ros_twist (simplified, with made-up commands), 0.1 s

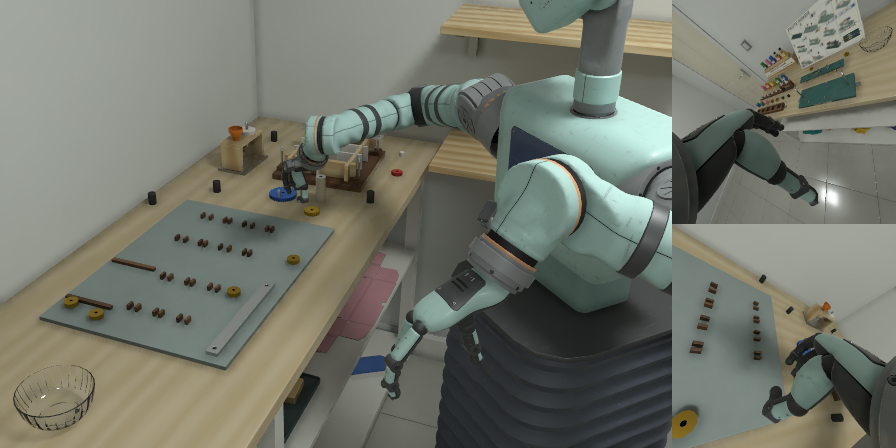R 297 -538 121, 4 3 -100, 11 -99 -2, 23, tips 13 15 90, 14 63 91, 5 37 62. L 484 315 361, 0 0 -100, -100 0 0, 81, tips 13 10 103, 18 -89 104, 3 -90 105. Base. Camera 814 779 828, -37 -79 -48, -91 42 2

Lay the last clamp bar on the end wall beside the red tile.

right_twist: {linear: {x: 0.150, y: 0.175, z: 0.001}, angular: {x: -0.03, y: 0.01, z: 0.56}}
right_gripper: {position: 0.023}
right_thumb: {thumb_x: 0.000, thumb_y: 0.000, thumb_z: 0.000}
right_index: {index_x: 0.000, index_y: 0.000, index_z: 0.000}
right_middle: {middle_x: 0.000, middle_y: 0.000, middle_z: 0.000}
left_twist: {linear: {x: 0.000, y: 0.000, z: 0.000}, angular: {x: 0.00, y: 0.00, z: 0.00}}
left_gripper: {position: 0.081}
left_thumb: {thumb_x: 0.000, thumb_y: 0.000, thumb_z: 0.000}
left_index: {index_x: 0.000, index_y: 0.000, index_z: 0.000}
left_middle: {middle_x: 0.000, middle_y: 0.000, middle_z: 0.000}
cmd_vel: {linear: {x: 0.000, y: 0.000}, angular: {z: 0.00}}
